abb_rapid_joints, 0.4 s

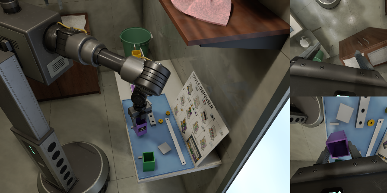R joints 63 98 -118 126 -39 -25 -130, 162 -521 967, 0 0 -100, 82 -58 0, 55. L joints 125 37 -126 98 -73 25 147, 539 330 1261, 0 0 -100, 0 100 0, 110. Torso joints 937. Camera -493 -888 1941, 62 32 -72, 47 -88 1
T_ROB_R: MoveAbsJ [62.9,97.8,-118.0,125.8,-39.3,-25.1,-130.0], vmax, fine, tool0;
T_ROB_R: g_MoveTo 55.0;
T_ROB_L: MoveAbsJ [124.7,36.5,-126.0,98.2,-72.5,25.1,146.7], vmax, fine, tool0;
T_ROB_L: g_MoveTo 110.0;
Set_torso [937.4];

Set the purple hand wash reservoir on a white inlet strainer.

T_ROB_R: MoveAbsJ [67.9,84.1,-108.8,132.9,-58.9,-28.2,-78.4], vmax, fine, tool0;
T_ROB_R: g_MoveTo 44.0;
T_ROB_L: MoveAbsJ [124.7,36.6,-126.0,98.1,-72.5,25.1,146.7], vmax, fine, tool0;
